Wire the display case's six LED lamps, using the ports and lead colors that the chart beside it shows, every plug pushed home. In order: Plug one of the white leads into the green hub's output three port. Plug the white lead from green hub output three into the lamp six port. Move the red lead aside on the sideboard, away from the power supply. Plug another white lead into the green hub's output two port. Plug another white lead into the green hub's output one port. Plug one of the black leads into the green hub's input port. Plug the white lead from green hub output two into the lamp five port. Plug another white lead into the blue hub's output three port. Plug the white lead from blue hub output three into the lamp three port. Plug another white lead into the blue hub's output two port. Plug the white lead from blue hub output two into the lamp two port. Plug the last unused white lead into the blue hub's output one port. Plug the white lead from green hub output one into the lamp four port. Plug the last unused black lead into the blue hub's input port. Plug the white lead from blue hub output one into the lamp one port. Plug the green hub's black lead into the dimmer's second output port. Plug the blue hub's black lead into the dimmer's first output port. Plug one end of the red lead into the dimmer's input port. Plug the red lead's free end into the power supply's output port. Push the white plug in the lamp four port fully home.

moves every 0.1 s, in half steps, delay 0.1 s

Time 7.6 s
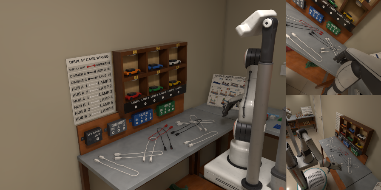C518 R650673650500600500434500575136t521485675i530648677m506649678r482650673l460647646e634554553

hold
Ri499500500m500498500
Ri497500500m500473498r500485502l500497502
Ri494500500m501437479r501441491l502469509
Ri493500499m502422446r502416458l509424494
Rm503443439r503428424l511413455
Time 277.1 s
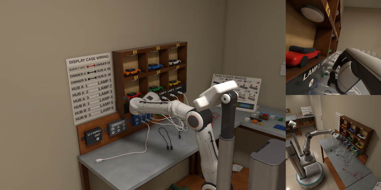C518 R504647653503571571564444553000t527552655i526581657m509564588r485561579l469559572e560614516

hold
hold
hold
hold
R499498502492494494500
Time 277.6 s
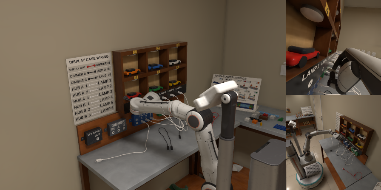C518 R505647653503571571564444553000t527552655i526581657m509564588r485562579l469559572e560614516

R496498507487490489500
R496498507490494492500t501508497i502492496m500500501r500500501
R497500505
R497498503
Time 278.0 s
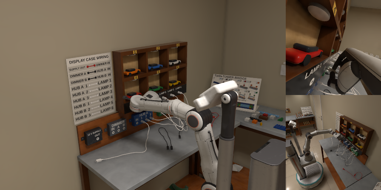C518 R504647654504575566558444560000t527552655i526581657m509564589r486561580l469559572e560614517

R497498505t501507497i501492496r500500499
R497498505
R499498504
hold
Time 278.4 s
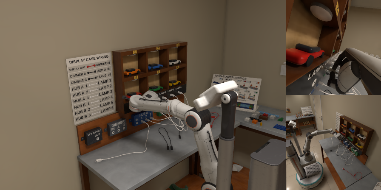C518 R503647655504575566558444559000t526552655i526581657m509564589r486561579l469559572e559614518

R500498500
hold
hold
R500500502
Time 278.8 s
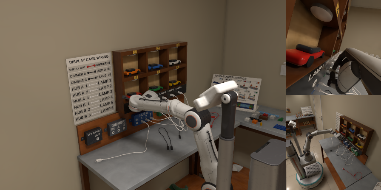C518 R502647655504575566558444559000t526552655i526581657m509564589r486561579l469559572e558615518

R497502505
R496502507t501508497
R496502507t501510496i502490495
R496500507t501512495i502489494
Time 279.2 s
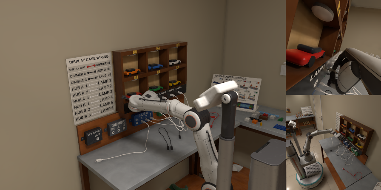C518 R502647656504575566558444559000t526552654i526581656m509564589r486561579l469559572e557615519

R495498505t502513494i503487493
R495500505t502515493i503485492
Rt503516492i503484491
hold
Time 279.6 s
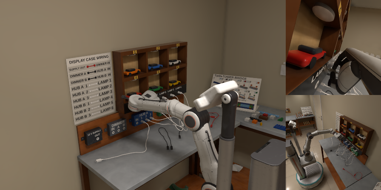C518 R501647657504575566558444559000t525552654i526581656m509564589r486561579l469559572e557615520

hold
hold
R493502506
R492502508
R490502511
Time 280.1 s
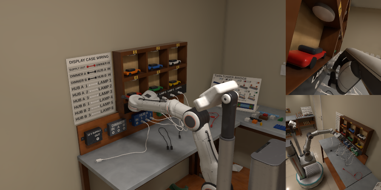C518 R501647657504575566559445559000t525552654i526581656m509564589r486561579l469559572e557616520

R489504513
hold
Rt502516492
hold
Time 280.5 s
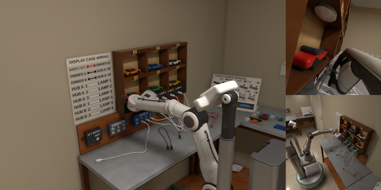C518 R500647658504575566559444559000t524552654i526581656m509564589r486561579l469559572e556616521

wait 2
R497502503t501508496i501491496
R500500500t501500500i500499500
Rt500499500i500501500
Rt500498500i500502500
Rt500498500i500502500
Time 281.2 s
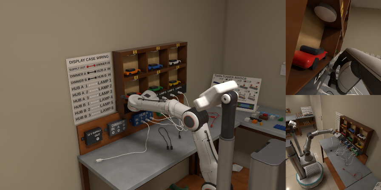C518 R500647658504575566558444559001t524551654i526582657m509564589r486561579l469559572e556616521

Rt500497500i500502500
R501498498i499502500
Rt500499500i499502499
hold
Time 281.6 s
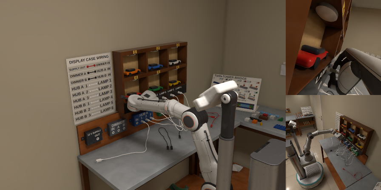C518 R500647658504575566558444559005t524548654i525585657m509564589r486561579l469559572e556616521

Ri500501500m500499505r500498503l501498503
R505496495t500499500m500499508r500498505l500498505
R511486477m500499508r500495507l501496506
R519472454498498500500m500500509r500498508l501498507
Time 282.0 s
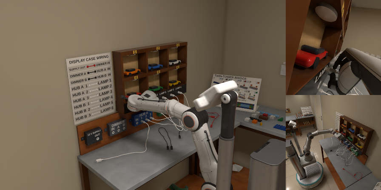C518 R501646656504575566558444559006t524547654i525586657m509563596r486558584l469557576e557615519

R531462433487494497500m500499507l501500505
R540462422474488494500m500498505r500501505l501500505
R542474430465484492500m499500503r500500503
R543488440459480492500m499500502r500500503
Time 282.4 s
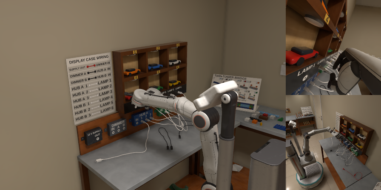C518 R508640640502584554551452572005t524547654i525586657m509561603r486557591l470555583e569611508

R541500449456478490500r500500502l500500502
R538506455459476492500t501500501r500500502
R538516462457474494500
R536522464460472496500m500501501
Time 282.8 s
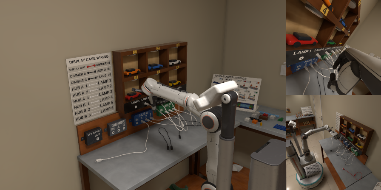C518 R517643629501597526533475591006t525547655i525587657m509561605r486557594l469555585e575610503

R534526469462470495500
R534528469462470497500
R533532473465468498500
R531536476467466500500
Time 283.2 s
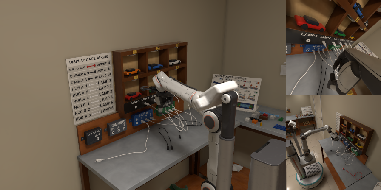C518 R524650621501600498510501600006t525547655i525587657m509562605r486557594l469555585e577610503

R527536477467464502500
R524536480470462503500
R523538484472460505500
R521540485475460506500
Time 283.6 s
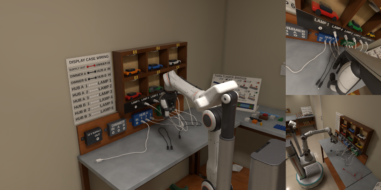C518 R529658615503597477481524595006t525547655i525587657m509562605r486557594l469555585e576610506

R519542485475458508500
R517542487476458510500
R516544490478456512500
R515544492481454513500
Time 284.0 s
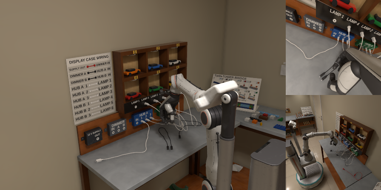C518 R533667612507592462449536578006t525547655i525587657m509562605r486557594l469555585e575611514

R513544493482454517500
R511544493484454520500
R511544495485456522500
R510546498487456524500
